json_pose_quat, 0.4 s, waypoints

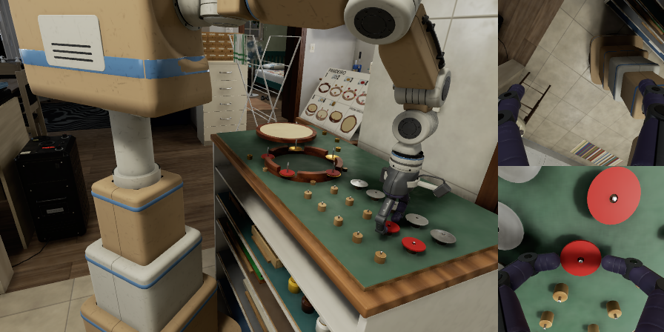R 114 -650 906, 0 0 -100, -95 31 0, 42, tips 0 -29 130, 0 29 131. L 293 340 1244, 0 0 -100, 0 -100 0, 126, tips 0 75 146, 0 -74 147. Base. Camera -533 -633 1290, 81 43 -40, 47 -88 3
{"right": {"position": [0.114, -0.650, 0.906], "rotation": [0.001, -0.589, 0.808, 0.001], "gripper": 0.042, "thumb": [0.000, -0.029, 0.130], "index": [0.000, 0.029, 0.131]}, "left": {"position": [0.293, 0.340, 1.244], "rotation": [0.000, -1.000, 0.000, 0.001], "gripper": 0.126, "thumb": [0.000, 0.075, 0.146], "index": [0.000, -0.074, 0.147]}, "base": [0.000, 0.000, 0.000]}

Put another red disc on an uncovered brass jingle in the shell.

{"right": {"position": [0.115, -0.651, 0.906], "rotation": [0.002, -0.589, 0.808, 0.000], "gripper": 0.020, "thumb": [0.000, -0.024, 0.129], "index": [0.000, 0.022, 0.129]}, "left": {"rotation": [-0.001, -1.000, 0.000, 0.001]}}
